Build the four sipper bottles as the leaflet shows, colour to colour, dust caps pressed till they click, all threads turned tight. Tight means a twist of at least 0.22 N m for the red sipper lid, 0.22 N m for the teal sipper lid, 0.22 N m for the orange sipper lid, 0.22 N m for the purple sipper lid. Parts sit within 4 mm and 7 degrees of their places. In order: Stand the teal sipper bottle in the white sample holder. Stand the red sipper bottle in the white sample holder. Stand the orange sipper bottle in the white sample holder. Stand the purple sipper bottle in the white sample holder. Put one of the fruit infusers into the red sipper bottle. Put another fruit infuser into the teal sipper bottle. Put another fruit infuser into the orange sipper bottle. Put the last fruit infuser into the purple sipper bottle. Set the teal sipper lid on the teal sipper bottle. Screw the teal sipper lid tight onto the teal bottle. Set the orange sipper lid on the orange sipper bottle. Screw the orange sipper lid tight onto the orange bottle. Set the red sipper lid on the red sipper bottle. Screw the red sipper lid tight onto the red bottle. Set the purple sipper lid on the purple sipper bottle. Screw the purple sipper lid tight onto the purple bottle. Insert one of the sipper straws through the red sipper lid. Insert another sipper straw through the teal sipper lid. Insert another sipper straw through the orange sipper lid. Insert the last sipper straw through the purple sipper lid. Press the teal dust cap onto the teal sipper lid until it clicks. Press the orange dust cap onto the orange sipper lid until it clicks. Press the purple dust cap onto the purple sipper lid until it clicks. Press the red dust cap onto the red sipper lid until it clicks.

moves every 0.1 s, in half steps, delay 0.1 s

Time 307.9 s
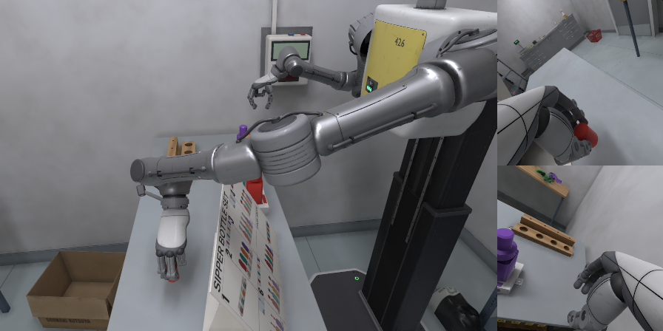C531 R516622584500600500402500520037t514524634i526577635m506578635r489544571e625598583 L455653386501600500494500600021t515468634i526430635m506432635r489453560e519565369

Lt502471489e519546495
Lt502472489e520546499
Lt502472489e521546503
Lt502472489e521546507
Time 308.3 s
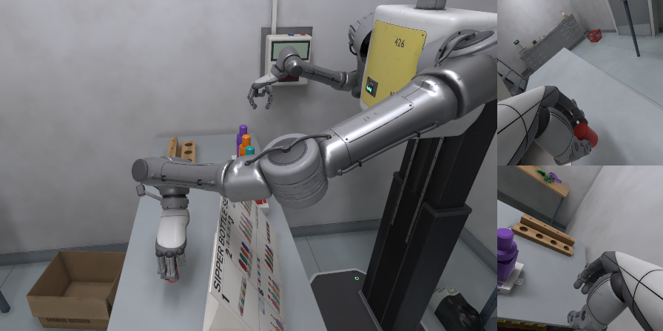C531 R516622584500600500402500520037t514524634i526577635m506578635r489544571e625598583 L455653386501600500494500600021t516468634i526430636m506432635r489453560e523575368

Lt502472489
Lt502472489
Lt501477492i498514495m500511495
Lt500481494i498512496m500509496
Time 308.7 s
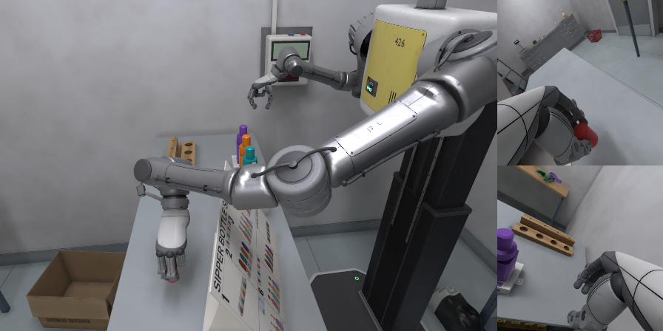C531 R516622584500600500402500520037t514524634i526577635m506578635r489544571e625598583 L455653386500600500494501600021t516468634i526430635m506432635r489453560e525578368

Lt500481494
L502490498500502502500t500480494i498511497
L502464498500508502500t500480494e495476479
L502434502500518500500t500480494e488446463
